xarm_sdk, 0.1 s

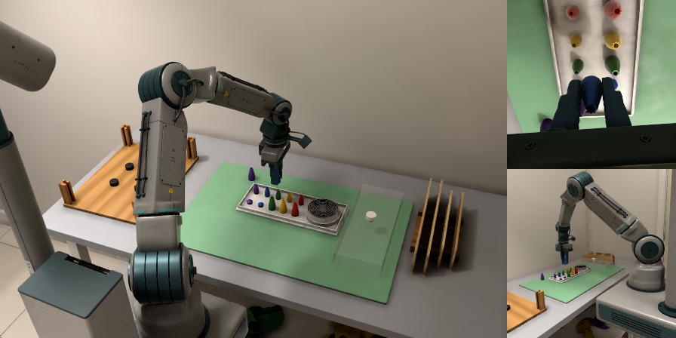R 594 -18 109, 0 0 -100, -100 -6 0, 21. Base. Camera -516 -505 1026, 72 36 -59, 42 -90 -4
arm.set_servo_cartesian([594.0, -18.4, 109.4, -179.7, -0.2, -86.4])
arm.set_gripper_position(161)
base.move(0.0, 0.0, 0.0)

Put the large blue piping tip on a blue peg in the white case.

arm.set_servo_cartesian([568.4, 13.4, 86.3, -180.0, -0.2, -86.4])
arm.set_gripper_position(0)
